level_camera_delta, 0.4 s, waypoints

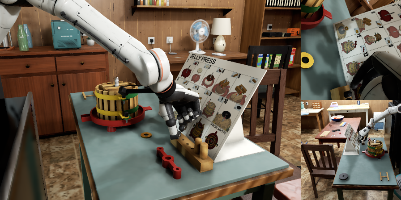R 102 365 749, 26 96 -6, 39 -5 92, 13, tips 24 42 154, 24 91 157, 9 61 105, -14 57 94, -30 56 85. Base. Camera 414, 0 31 95, 100 0 0

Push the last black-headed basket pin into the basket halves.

R500504500500500501501t500499500i501499500m500501499r500500499l500500500
